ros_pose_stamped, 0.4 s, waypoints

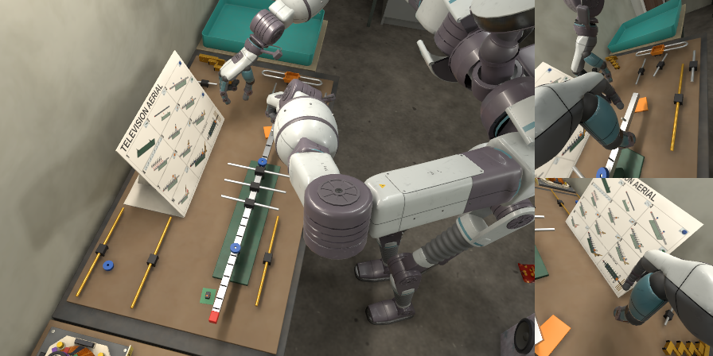R 649 -391 112, -2 11 -99, 98 21 0, 25, tips 21 26 153, 22 89 155, 9 54 93. L 526 -221 137, 0 1 -100, -36 93 1, 38, tips 21 -18 153, 22 -99 154, 9 -55 93. Base. Camera 730 688 1119, -11 -58 -80, -99 13 5
right_pose: {position: {x: 0.6487, y: -0.3911, z: 0.1122}, orientation: {x: -0.627, y: -0.777, z: -0.037, w: 0.043}}
right_gripper: {position: 0.0247}
right_thumb: {thumb_x: 0.0213, thumb_y: 0.0263, thumb_z: 0.1532}
right_index: {index_x: 0.0221, index_y: 0.0892, index_z: 0.1550}
right_middle: {middle_x: 0.0087, middle_y: 0.0537, middle_z: 0.0927}
left_pose: {position: {x: 0.5263, y: -0.2208, z: 0.1373}, orientation: {x: -0.185, y: 0.983, z: 0.004, w: 0.000}}
left_gripper: {position: 0.0382}
left_thumb: {thumb_x: 0.0214, thumb_y: -0.0179, thumb_z: 0.1534}
left_index: {index_x: 0.0216, index_y: -0.0985, index_z: 0.1542}
left_middle: {middle_x: 0.0088, middle_y: -0.0546, middle_z: 0.0925}
base: {forward: 0.0000, left: 0.0000, turn_left: 0.000}

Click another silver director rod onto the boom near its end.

right_pose: {position: {x: 0.7127, y: -0.4564, z: 0.1034}, orientation: {x: -0.607, y: -0.791, z: -0.046, w: 0.062}}
right_gripper: {position: 0.0248}
right_thumb: {thumb_x: 0.0207, thumb_y: 0.0265, thumb_z: 0.1529}
right_index: {index_x: 0.0220, index_y: 0.0891, index_z: 0.1550}
right_middle: {middle_x: 0.0087, middle_y: 0.0539, middle_z: 0.0929}
left_pose: {position: {x: 0.4874, y: -0.3095, z: 0.1202}, orientation: {x: -0.120, y: 0.993, z: 0.000, w: 0.001}}
left_gripper: {position: 0.0386}
left_thumb: {thumb_x: 0.0216, thumb_y: -0.0178, thumb_z: 0.1534}
left_index: {index_x: 0.0216, index_y: -0.0987, index_z: 0.1542}
left_middle: {middle_x: 0.0088, middle_y: -0.0546, middle_z: 0.0927}
base: {forward: -0.0001, left: 0.0000, turn_left: 0.000}
